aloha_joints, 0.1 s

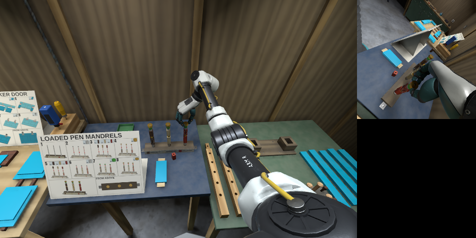R joints 49 31 54 59 -104 -81, 538 -405 1006, 0 1 -100, 29 96 1, 16, tips 15 30 124, 23 62 125, 5 61 124, -10 43 56, -22 41 51. Torso joints 447. Base. Head -33 41. Camera 63 -52 1557, 63 -41 -67, -55 -84 0
[0.864, 0.545, 0.947, 1.034, -1.818, -1.413, 0.17, 0.015, 0.030, 0.124, 0.023, 0.062, 0.125, 0.005, 0.061, 0.124, -0.010, 0.043, 0.056, -0.022, 0.041, 0.051, 0.447, 0.000, 0.000, 0.000, -0.579, 0.724]

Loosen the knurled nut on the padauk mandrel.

[0.885, 0.537, 0.913, 1.021, -1.839, -1.461, 0.02, 0.016, 0.043, 0.120, 0.023, 0.056, 0.123, 0.005, 0.056, 0.122, -0.010, 0.044, 0.055, -0.021, 0.041, 0.052, 0.447, 0.000, 0.000, 0.000, -0.577, 0.724]
